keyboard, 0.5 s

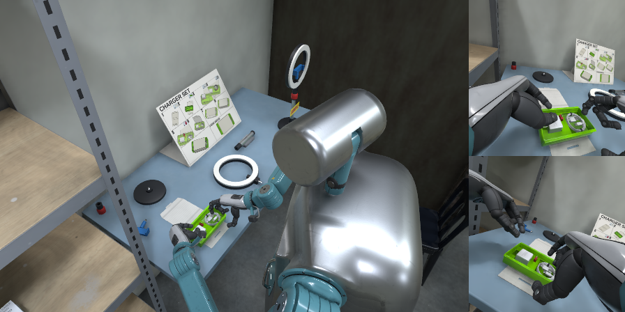R -65 967 739, -41 90 -13, -79 -28 54, 41, tips 15 8 117, 15 85 118, 6 43 74. L -154 943 682, 42 58 70, 86 0 -52, 4, tips 15 -33 124, 16 -61 125, 6 -44 75. Base. Camera 1037, -1 67 74, 100 1 0

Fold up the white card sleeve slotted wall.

L> d2 f3 w18 e1
